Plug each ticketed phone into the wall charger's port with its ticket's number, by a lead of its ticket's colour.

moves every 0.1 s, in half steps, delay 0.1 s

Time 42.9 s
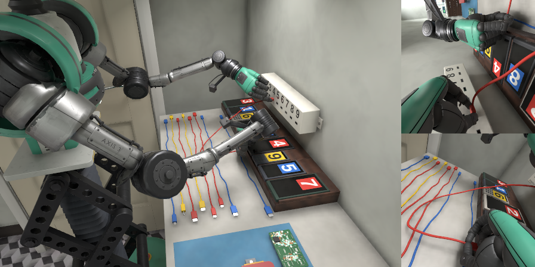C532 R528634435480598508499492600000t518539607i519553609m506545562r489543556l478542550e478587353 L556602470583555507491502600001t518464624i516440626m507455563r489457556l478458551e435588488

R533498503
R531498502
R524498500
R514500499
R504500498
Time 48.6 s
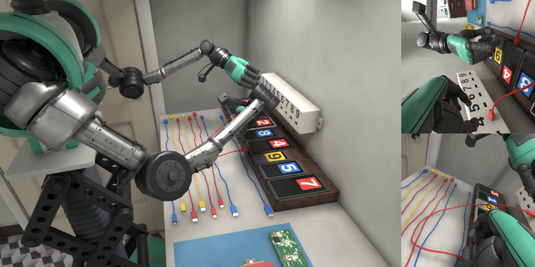C532 R526616435480598508499492600006t518531607i518562608m507543574r490541566l478539559e480585349 L547591468583555507491502600014t515473625i515432626m506456574r490460566l479461559e429589493

Lt500534499i500469499
Lt501529497i502475496
Li501487496
hold
hold
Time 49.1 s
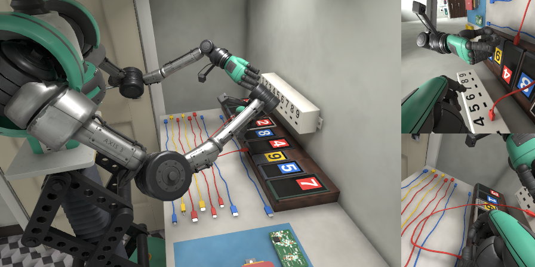C532 R526616435480598508499492600006t518531607i518562608m507543574r490541566l478539559e480585349 L547591468583555507491502600070t515511623i515397625m506456574r490460566l479461559e429589493

Li500497499
hold
Rt500497505i498505507
Rt500484515i497519516
Rt500471518i497534516
Rt499465511i499535507
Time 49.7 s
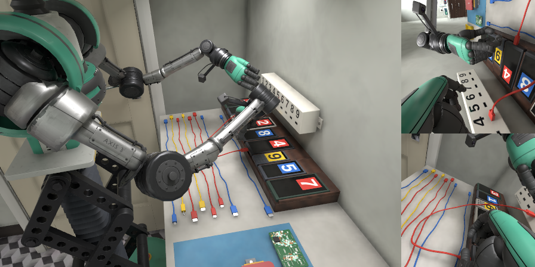C532 R526616435480598508499492600015t518527613i516570617m507543574r490541566l478539559e480585349 L547591468583555507491502600071t515512623i515396624m506456574r490460566l479461559e429589493

Rt499473502i501520500
Rt498485498i501509498
Rt498493498
hold
hold
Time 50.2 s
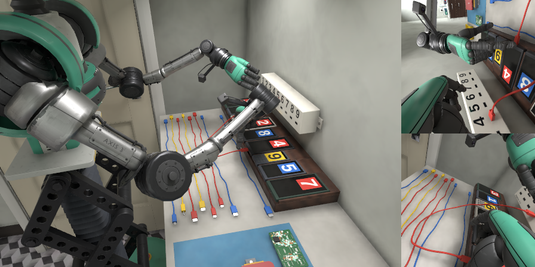C532 R526616435480598508499492600070t516489623i515605624m507543574r490541566l478539559e480585349 L547591468583555507491502600071t516512623i515396624m506456574r490460566l479461559e429589493

R502490483497502492500t500504501i500496501 L490502505496490499500t500495501i500501500
R506478464495506482500t500512502i500488502 L481504509493480496500t500488501i500507501
R508470450492510473500t500517501i500484501 L472508515490472493500t500485501i500511501
R509466440489512471500i500486500 L467512518488468492500t500487497i500509500
R512470437487512469500t500511500i500489500 L463522526488464495500t500488490i500505498
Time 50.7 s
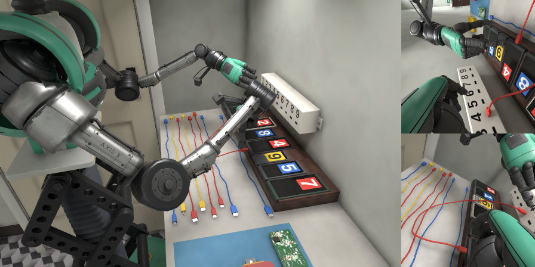C532 R528612428492600505503495600055t515499625i515594626m507543574r490541566l478539559e479586342 L543592470583554515478506597056t516501624i515405627m506456574r490460566l479461559e422593492

R513478436487512469500t500511500i500488500 L462530535489462498500t500488483i500507490e439534466
R513486436489512468500t500515500i500487500 L459542550492462503500t500491486i500510484e442530463
R513494436489512468500t500512500i500488500 L457554561496464507500t501490491i501510484e445522468
R512502437487512469500t500509500i500488500 L459562568500470511500t501489497i501509490e454512482
R512510437487514469500t500508500i500495500 L462568571503476517500t501489499i501510497e464506491
